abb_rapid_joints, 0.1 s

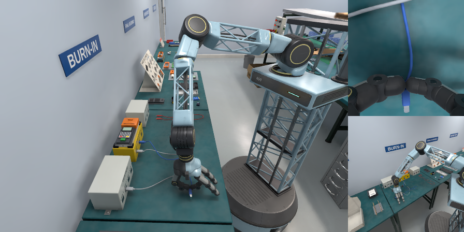R joints 23 76 48 96 -67 44 -95, 706 161 23, -7 12 -99, -87 48 12, 0, tips 0 -13 158, 30 111 167, 0 9 160, -30 112 167. Torso joints 659. Base. Camera 990 620 756, -35 -76 -55, -90 43 -2
MoveAbsJ [23.3,75.5,48.5,96.3,-66.6,44.3,-95.3], vmax, fine, tool0;
g_MoveTo 0.0;
Set_thumb [0.0,-13.1,157.7];
Set_index [30.3,110.7,167.3];
Set_middle [0.0,9.3,159.9];
Set_ring [-30.3,111.7,167.2];
Set_torso [659.0];
Set_base [0.0,0.0,0.0];

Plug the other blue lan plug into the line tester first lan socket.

MoveAbsJ [20.4,73.0,46.2,101.2,-71.4,41.9,-86.5], vmax, fine, tool0;
Set_thumb [0.0,-11.7,156.5];
Set_index [30.3,110.4,167.5];
Set_middle [0.0,6.0,158.4];
Set_ring [-30.3,111.4,167.4];
Set_torso [660.9];
Set_base [0.2,0.0,0.0];
